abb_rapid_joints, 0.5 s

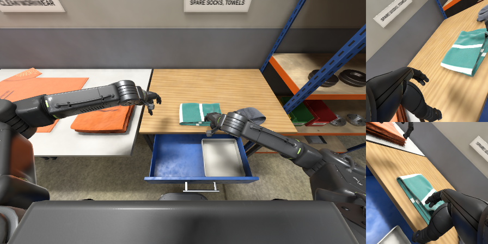R joints 37 49 -59 128 24 -74 55, 454 -131 894, 6 2 -100, 97 24 7, 65, tips 13 1 104, 20 78 106, 5 78 105, -8 34 55, -18 33 50. L joints 81 51 -94 114 49 -56 55, 528 138 950, 3 -2 -100, -93 35 -3, 64, tips 12 -1 104, 20 -78 105, 5 -78 105, -8 -34 55, -18 -33 50. Torso joints 744. Base. Head 0 55. Camera 126 0 1403, 57 0 -82, 0 -100 0
T_ROB_R: MoveAbsJ [36.5,49.4,-59.2,127.9,23.6,-73.6,54.9], vmax, fine, tool0;
T_ROB_R: g_MoveTo 64.9;
T_ROB_R: Set_thumb [12.7,0.6,104.2];
T_ROB_R: Set_index [19.7,78.4,105.7];
T_ROB_R: Set_middle [5.2,77.9,105.3];
T_ROB_R: Set_ring [-8.4,33.7,55.4];
T_ROB_R: Set_little [-17.9,32.7,50.0];
T_ROB_L: MoveAbsJ [80.7,51.4,-93.8,114.2,49.3,-55.8,54.5], vmax, fine, tool0;
T_ROB_L: g_MoveTo 63.9;
T_ROB_L: Set_thumb [12.3,-1.3,104.4];
T_ROB_L: Set_index [19.8,-77.6,105.1];
T_ROB_L: Set_middle [5.2,-77.8,105.3];
T_ROB_L: Set_ring [-7.9,-34.1,55.1];
T_ROB_L: Set_little [-17.9,-33.2,49.8];
Set_torso [744.1];
Set_base [0.0,0.0,0.0];
Set_head [0.0,55.0];

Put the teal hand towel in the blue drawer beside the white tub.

T_ROB_R: MoveAbsJ [57.3,40.4,-65.0,98.0,45.9,-71.7,42.1], vmax, fine, tool0;
T_ROB_R: Set_thumb [12.7,0.7,104.3];
T_ROB_R: Set_index [19.6,77.9,105.7];
T_ROB_R: Set_middle [5.2,77.2,105.3];
T_ROB_R: Set_ring [-8.4,33.7,55.6];
T_ROB_R: Set_little [-17.3,33.0,50.0];
T_ROB_L: MoveAbsJ [80.3,21.9,-94.6,80.9,58.1,-60.3,54.1], vmax, fine, tool0;
T_ROB_L: g_MoveTo 64.0;
T_ROB_L: Set_thumb [12.3,-1.0,104.4];
T_ROB_L: Set_index [19.8,-77.8,105.0];
T_ROB_L: Set_middle [5.2,-77.7,105.3];
T_ROB_L: Set_little [-18.1,-32.8,49.2];
Set_base [-0.1,0.0,0.0];
Set_head [-0.2,55.0];
